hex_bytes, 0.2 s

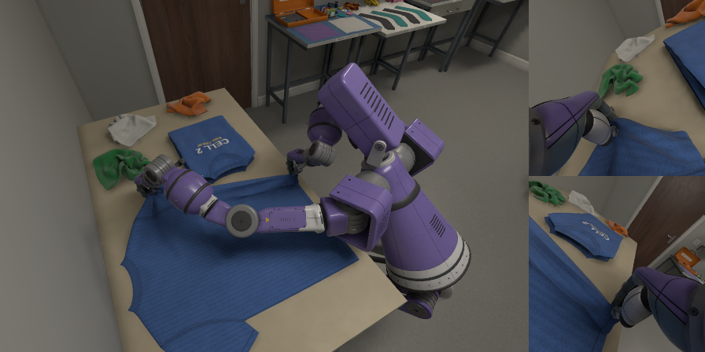R 125 835 804, -3 100 5, -48 -6 87, 0, tips 14 45 121, 19 59 125, 5 58 124, -12 54 122. L -379 840 700, -1 100 0, 84 1 -55, 0, tips 11 -57 117, 23 -56 125, 4 -63 129, -13 -51 122. Base. Camera 1697, 1 73 69, 100 -2 0

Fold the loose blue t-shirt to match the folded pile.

800800800800800800FFF8008008008008008008008008008008008007FE7FB7CC800800800FFF800800800800800800800800800800800800800800800
